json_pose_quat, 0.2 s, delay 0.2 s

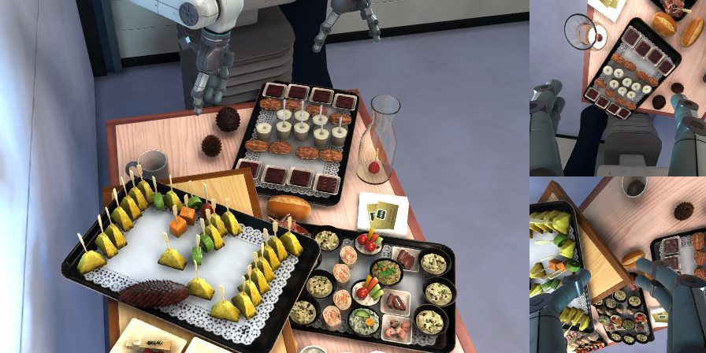R 605 -251 369, 10 -20 -97, -70 68 -21, 55, tips 0 -42 146, 12 30 147, -12 30 147. L 556 107 413, 0 0 -100, 0 -100 0, 126, tips 0 75 145, 12 -74 147, -12 -74 147. Camera 1721 -518 1354, -64 23 -74, 34 94 1
{"right": {"position": [0.605, -0.251, 0.369], "rotation": [0.008, -0.384, 0.917, -0.112], "gripper": 0.055, "thumb": [0.000, -0.042, 0.146], "index": [0.012, 0.030, 0.147], "middle": [-0.012, 0.030, 0.147]}, "left": {"position": [0.556, 0.107, 0.413], "rotation": [0.000, -1.000, 0.000, 0.001], "gripper": 0.126, "thumb": [0.000, 0.075, 0.145], "index": [0.012, -0.074, 0.147], "middle": [-0.012, -0.074, 0.147]}}

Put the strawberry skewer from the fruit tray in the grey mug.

{"right": {"position": [0.633, -0.247, 0.356], "rotation": [0.011, -0.517, 0.842, -0.154], "gripper": 0.026, "thumb": [0.000, -0.024, 0.146], "index": [0.012, 0.016, 0.147], "middle": [-0.012, 0.016, 0.147]}, "left": {"position": [0.555, 0.107, 0.413], "rotation": [0.000, -1.000, 0.000, 0.000]}}
